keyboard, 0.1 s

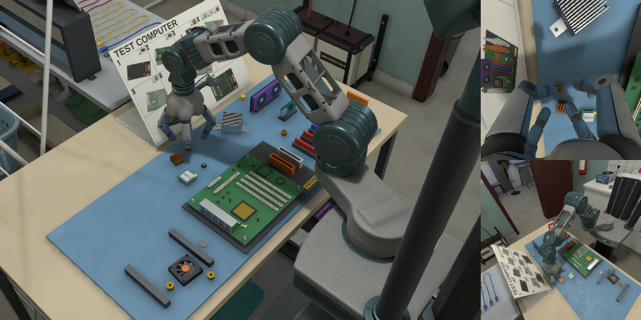R -139 1002 1069, 1 100 -1, 8 -1 -100, 29, tips 0 -24 158, 42 0 158, 0 24 157, -42 0 157. Base. Camera 1070, 0 72 70, 100 -1 0

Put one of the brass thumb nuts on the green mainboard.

> f4 x1 index -4 0 0 ring 4 0 0
